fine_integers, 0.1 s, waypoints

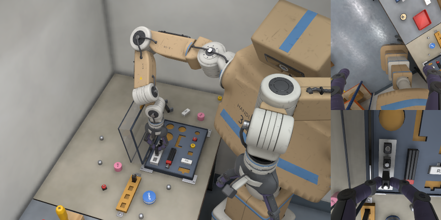R 171 -419 80, 0 -1 -100, -52 85 -1, 8, tips 0 -13 145, 0 12 146. L 377 143 581, 2 0 -100, 0 -100 0, 126, tips 0 75 146, 0 -74 147. Base. Camera 766 337 1275, -46 -53 -71, -75 66 -1
17096,-41907,8020,8479,-30236,113,772,0,-1263,14509,0,1169,14597,37746,14318,58132,31373,-13,286,12610,0,7454,14603,0,-7407,14654,0,0,0

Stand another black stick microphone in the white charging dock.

17114,-41764,7501,8347,-30312,13,0,0,446,13731,0,-1471,13141,37759,14343,58137,31369,-14,283,12610,0,7454,14603,0,-7407,14654,-2,-6,-1
